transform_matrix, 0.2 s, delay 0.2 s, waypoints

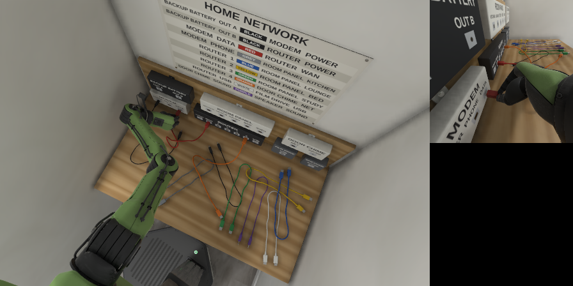R 303 -650 869, 1 -59 -81, -100 -4 1, 0, tips 13 40 124, 16 56 126, 6 44 71, -10 41 62. Base. Camera -133 -318 2063, 17 -26 -95, -84 -54 -1
matrix: 0.040 -0.999 0.012 0.303 -0.808 -0.040 -0.588 -0.650 0.588 0.014 -0.809 0.869; gripper: 0.000; thumb: 0.013 0.040 0.124; index: 0.016 0.056 0.126; middle: 0.006 0.044 0.071; ring: -0.010 0.041 0.062
base: 0.000 0.000 0.000

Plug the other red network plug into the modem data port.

matrix: 0.043 -0.999 0.010 0.306 -0.804 -0.041 -0.594 -0.655 0.594 0.018 -0.805 0.874; thumb: 0.016 0.047 0.122; index: 0.018 0.046 0.123; middle: 0.006 0.044 0.070
base: 0.000 0.000 0.001
